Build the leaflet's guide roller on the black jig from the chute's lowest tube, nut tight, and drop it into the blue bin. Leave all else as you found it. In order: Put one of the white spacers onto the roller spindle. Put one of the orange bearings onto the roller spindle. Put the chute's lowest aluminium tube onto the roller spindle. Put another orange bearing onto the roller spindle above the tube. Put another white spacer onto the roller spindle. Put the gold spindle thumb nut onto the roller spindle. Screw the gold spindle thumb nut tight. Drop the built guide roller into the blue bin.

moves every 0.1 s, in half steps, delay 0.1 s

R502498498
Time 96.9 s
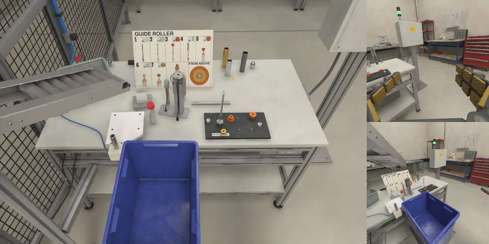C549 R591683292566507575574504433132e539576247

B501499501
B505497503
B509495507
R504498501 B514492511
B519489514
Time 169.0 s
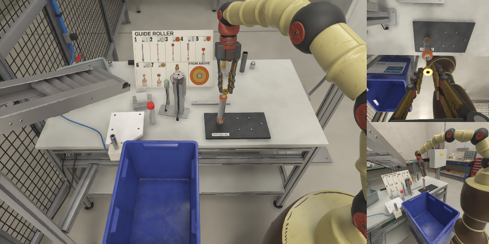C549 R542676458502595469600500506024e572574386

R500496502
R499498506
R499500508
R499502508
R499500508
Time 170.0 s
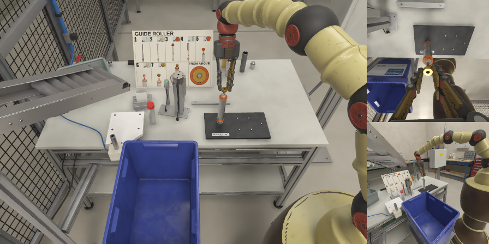C549 R541677462502595469600500506024e572578389

R500506500
R500506498502500502500
R499508496
R501506496
R502504498
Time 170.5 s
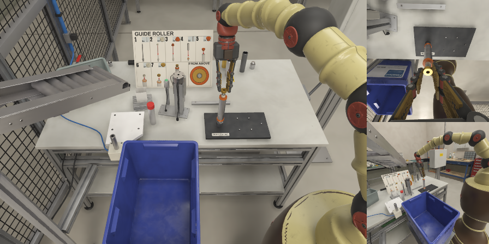C549 R541680463501595470600500506024e572579390

hold
hold
hold
R499498496500500500512
hold
hold
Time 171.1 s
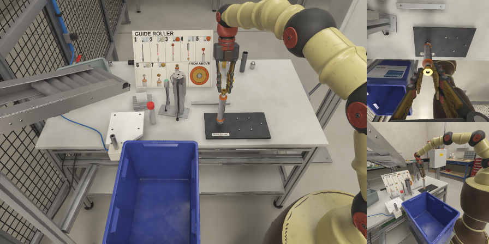C549 R541680463502595469600500506024e571580390

hold
hold
hold
hold
hold
R501496496510500500500
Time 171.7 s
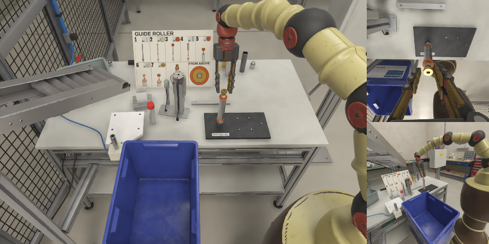C549 R541680463502595469600500506036e571580390

R501498496520502501500
R503498491533502502500
R502500489539500503500
R501498492535500502500
R501498494527500501464
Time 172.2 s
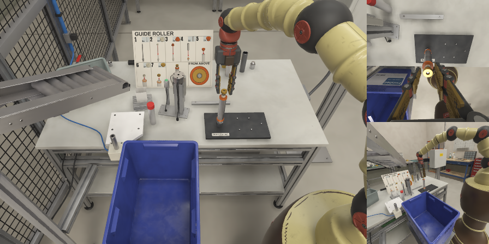C549 R541681462500600492600501506036e574567377

hold
hold
hold
hold
hold
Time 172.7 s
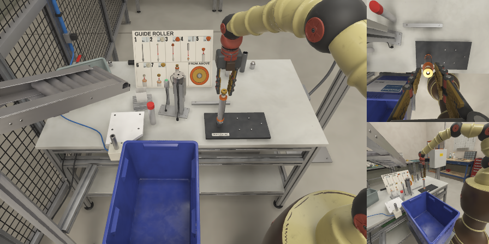C549 R541682462500600500600500506029e574566374

hold
hold
hold
hold
hold
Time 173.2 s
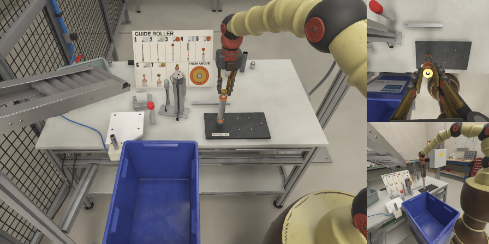C549 R541681462500600500600501506024e574565374

hold
R502496498502520500500
R502498498500554500500
R502500498500580498500
R500502498500588498500
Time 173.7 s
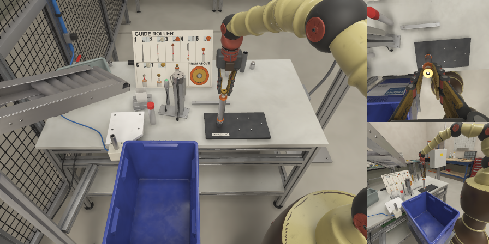C549 R542682462499600500598501482023e574565374

R500502498500590498500
R501502496500590498500
R502502498500590498500
R502502498498590498500
R502502498498592498500
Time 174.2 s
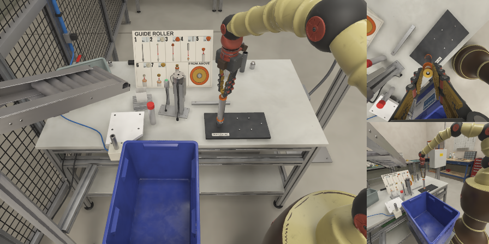C549 R541682462500600501557501418023e574565374

R501502496498592498500
R501502496498590498500
R501502496498590500500
R501502496498590500500
R499504496498578500500
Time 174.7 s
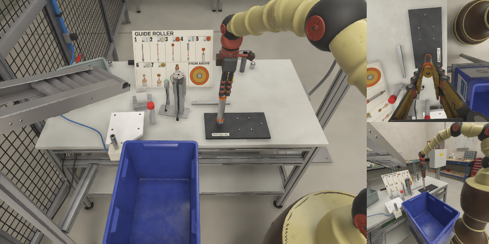C549 R542682462500600501481501402023e574564374

R499504496498556500500
R499504496498538500500
R501502496498532500500
R501502496498530500500
R501502496498530500500
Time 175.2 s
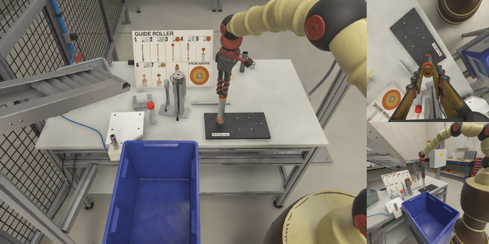C549 R541682462500600501441501419023e574564374

R501502496498530500500
R501502496498530500500
R501502496498546500500
R499502496498568500500
R499502496498584500500
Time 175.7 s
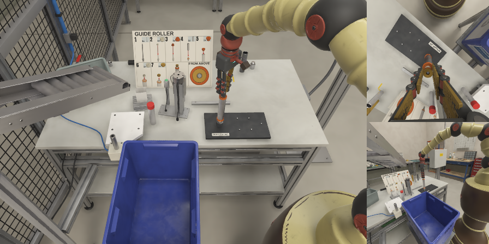C549 R542682462500600501418501443023e574564374

R499502496498590500500
R501502496498592502500
R502502498498592502500
R502502498498590502500
R500502498498590500500
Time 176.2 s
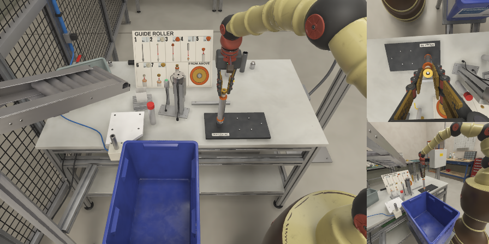C549 R542682462500600501402500518023e574564374

R499500496500590500500
R499500496500592500500
R501500496500592502500
R502500498500590502500
R502500498500590500500
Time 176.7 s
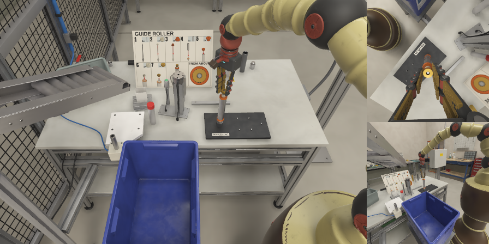C549 R541682462500600501444500583023e574564374

R500500498498590500500
R502500498500592500500
R502502498500592500500
R501500496500590500500
R501502496500590500500
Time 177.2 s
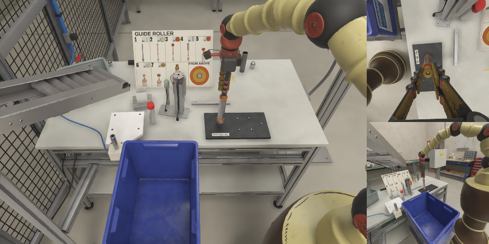C549 R541682462500600500519500598023e574564375

R502502498500590500500
R502500498500592500500
R502500498498588500500
R501500496500560500500
hold
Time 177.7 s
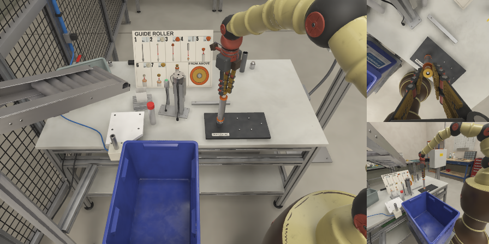C549 R542682462500600500582500557023e574563375

R499500496500504500500
hold
hold
R502500498498498500510
hold
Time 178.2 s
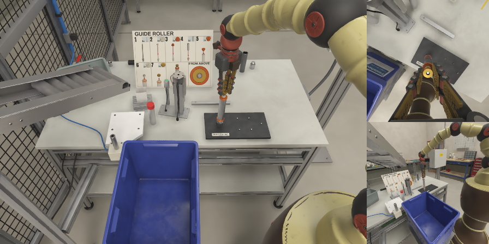C549 R541682462500600501585500553023e574563375

hold
R501500496500500502500
hold
hold
hold
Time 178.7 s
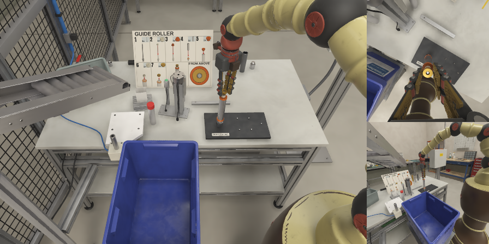C549 R541682461499600500585500553034e574563375

hold
R502498498500486500500
R502498498500444500500
R502496498500404500500
R500496498502384502500
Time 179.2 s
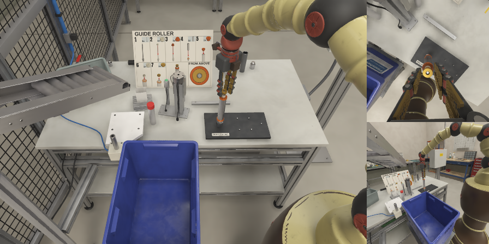C549 R542682461500600500570500572034e574563375

R500496498502380502500
R502496498500380502500
R502496498500380500500
R502498498500380500500
R500498498500380502500
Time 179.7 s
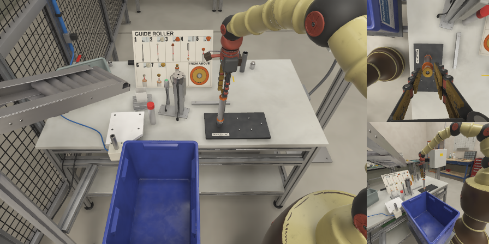C549 R541682462500600500473500596034e574563375

R500496498500380502500
R502496498502380502500
R502496498502380502500
R502496498500380502500
R502496500500380500500
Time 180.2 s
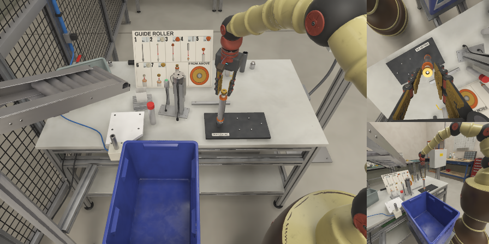C549 R541682461499600500403499525034e574563375

R502498500500380500500
R500498498502380502500
R500496498502380502500
R502494498502380502500
R502496498500380500500
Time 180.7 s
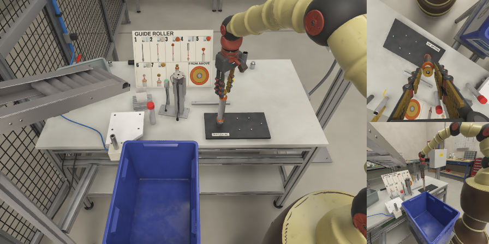C549 R541682462500600500430500428034e574562375

R502498498500380500500
R500498498500380502500
R500496498500382502500
R502496498502382502500
R502496498502380502500
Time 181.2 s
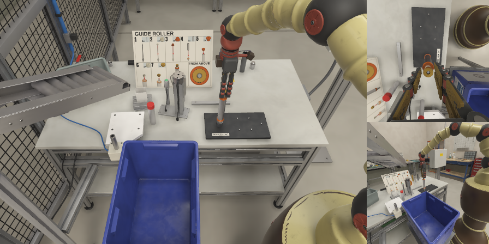C549 R541682462500600500527500404034e574562376

R502496498502380502466
R500496498500380502500
R500496498500380500500
R502496498500380500500
R502498498502408502500
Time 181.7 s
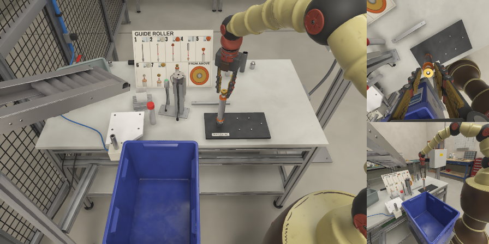C549 R541682462500600500597500475030e573562376

R502498498500492502500
R502498498500572500500
R502498498500612498500
R502498498500620498500
R502498498500620498500
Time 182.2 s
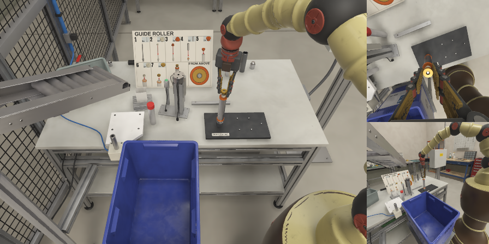C549 R541682462500600500587500451023e574562375

R502498498498620498500
R500498498498620498500
R500498498498620498500
R500498498498620498500
R502498498498620500500
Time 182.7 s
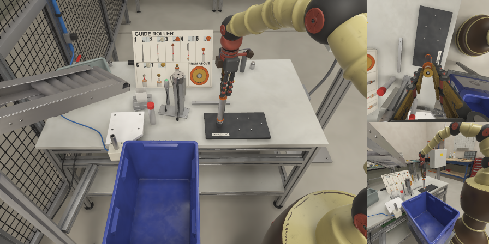C549 R541682462500600501501501400023e573562376

R502498498498620500500
R501498496498620500500
R499498496498620500500
R500498498498620500500
R500498498498620500500
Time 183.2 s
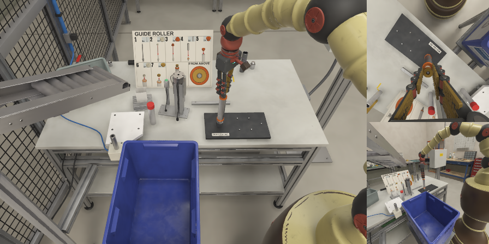C549 R542682462500600501414501449023e573562376

R500498498498620500500
R502498498500620500500
R502498498500620500500
R502498498500618500500
R502498498500618500500
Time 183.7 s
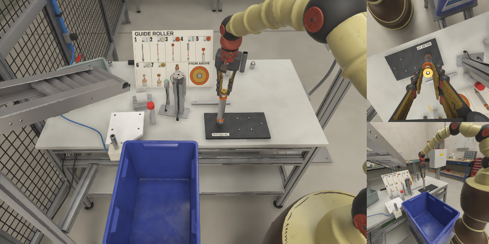C549 R541682462500600500413500549023e573562376

R502498498500620500500
R502498498500620500500
R500498498500620500500
R500498498500620500500
R500498498500620500500
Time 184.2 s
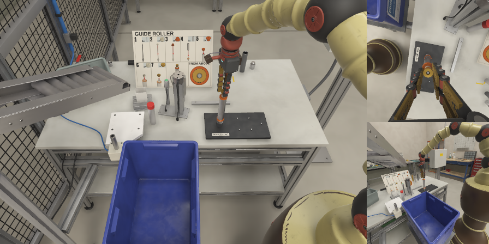C549 R541682462500600500498500600023e573561376

R502498498498620500500
R502498498498620500500
R502498498498606500510
R500498498500564500500
Re498532500
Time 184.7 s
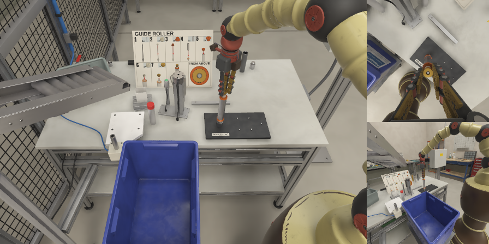C549 R542683462500600501582500557023e573561376

Re498532500
R502496498498500500500
hold
R502496498
hold
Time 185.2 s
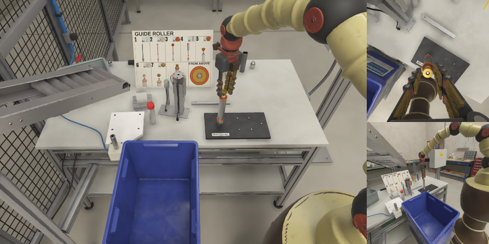C549 R541683462500600500584500554033e573562376

hold
hold
R502496498502454500500
R502498498502406502500
R500496498500382502500
R502498498500380502500
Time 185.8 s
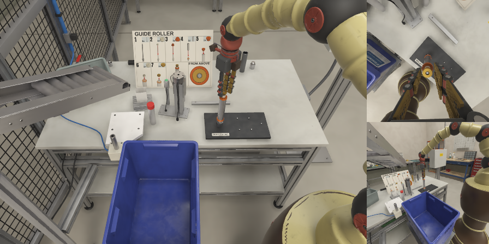C549 R541683462500600500556500583033e573562376

R500496498500380502500
R502498498500380500500
R502496498502380500500
R502496498502380502500
R502496498500380502500
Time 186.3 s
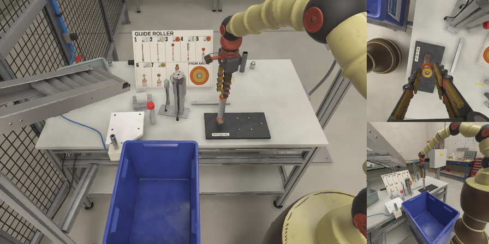C549 R541683462500600500456500590033e573561376

R502496498500380502500
R502498498500380500500
R500496498500382502500
R500496498500382502500
R502496498502380502500
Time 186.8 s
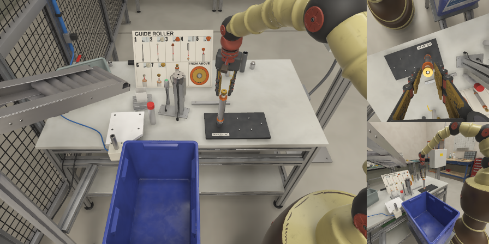C549 R541683462499600500400499507033e573561376

R502496498502380500500
R502496498502380500500
R500496500500380502500
R500498498500380502500
R502496498500380502500
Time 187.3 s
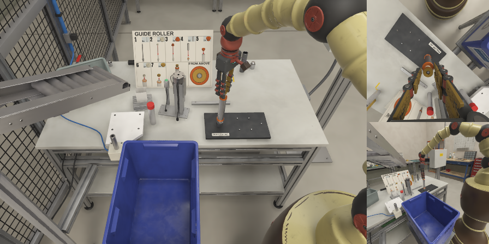C549 R541683462500600500444500417033e573561376

R502496498502380502500
R502496498502380502500
R500496498502380500500
R500496498500380500500
R500496498500382502467
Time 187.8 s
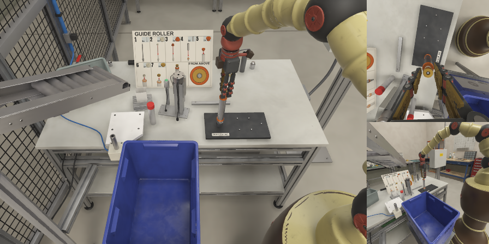C549 R541683462500600500544500410033e573561376

R502498498500382502500
R502496498502380502500
R502496498502380502500
R502496498500396502500
R502496498500474500500
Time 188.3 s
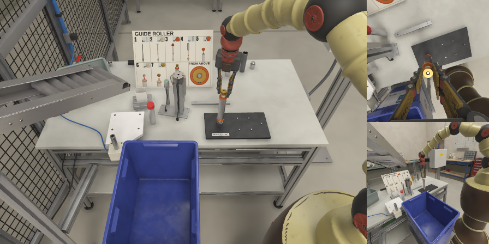C549 R541683461500600500600500492024e573561376

R500496498500558500500
R500496498500608500500
R502496498500620498500
R502496498500620498500
R502496498500620498500
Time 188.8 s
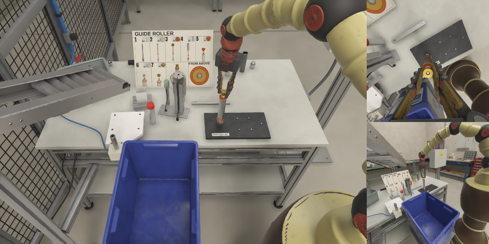C549 R541683462500600500578500437023e573561376

R502496498500620498500
R502496498498620498500
R500496498498620498500
R500498498498620498500
R500498498498620500500
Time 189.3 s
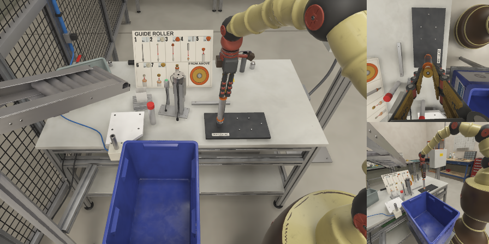C549 R541683462500600501485501401023e573561376

R501498496498620500500
R501498496498620500500
R500498498498620500500
R500498498498620500500
R500498498498620500500
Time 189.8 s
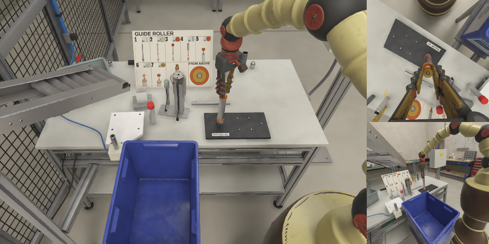C549 R541683462500600501407501463023e573561377

R502498498498620500500
R502498498498620500500
R502498498500620500500
R502498498500620500500
R502498498500620500500
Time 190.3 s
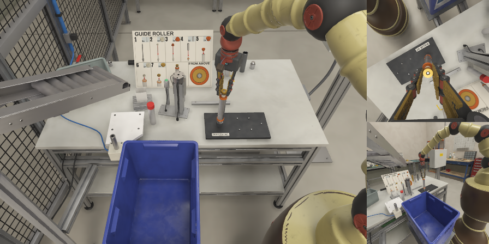C549 R541683462500600500422500562023e573561377

R500498498500620500500
R500498498500620500500
R500498498500620500500
R502498498500620500500
R502498498500620500500
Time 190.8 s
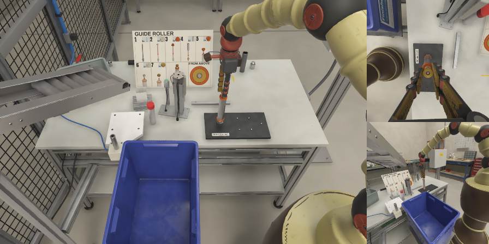C549 R541683462500600500515500599023e573560377

R502498498500620500500
R502498498498614500510
R500498498498574500500
R500498498500530500500
hold
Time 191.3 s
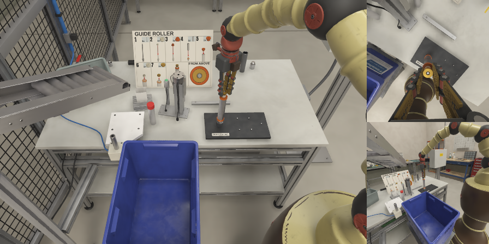C549 R542683462500600500584500554023e573560377

R502496498500500500500
hold
R502496498
hold
hold
hold
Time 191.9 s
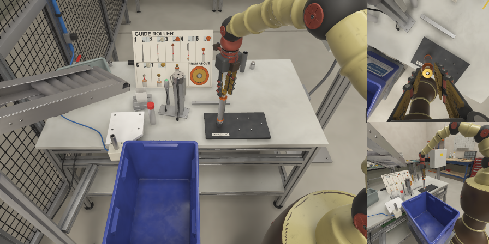C549 R541683462500600500584500554033e573560377

hold
hold
hold
R500496500
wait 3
R502496498500454500500
R502496498500408502500
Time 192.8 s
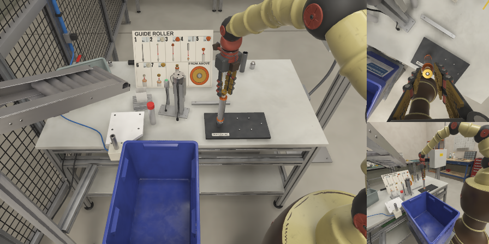C549 R541683462500600500584500555033e573560377

R502498498500382502500
R502496498500380502500
R502496498502380502500
R500496498502380502500
R502498498500380500500
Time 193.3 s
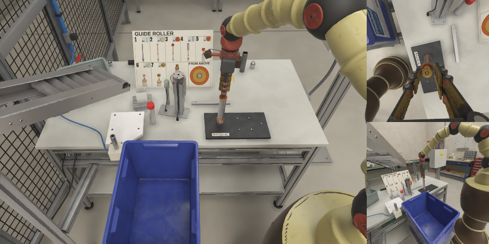C549 R541683462499600501497499600033e573560377

R502498498500380500500
R500496498500380502500
R500494498500380502500
R502496498500380502500
R502498498502380502500
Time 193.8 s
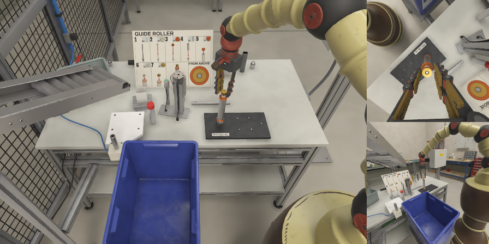C549 R541683462500600500412500547033e573560377

R502498498502380502500
R502496498502380500500
R502496498500380500500
R500496498500380500500
R500496498500380502500
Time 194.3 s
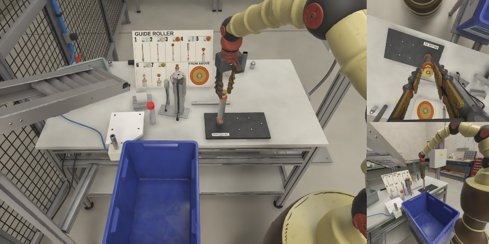C549 R541683462500600500415500447033e573560377

R500496498500380502500
R502496498500380502500
R502496498502380502500
R502498498502380502500
R502498498502382502500
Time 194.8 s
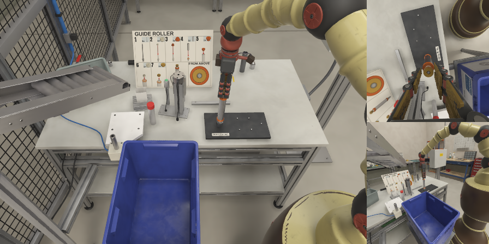C549 R541683462500600500503500400033e573560377

R502498498500382500500
R502496498500380500467
R500496498500380502500
R500496498502380502500
R502496498502380502500
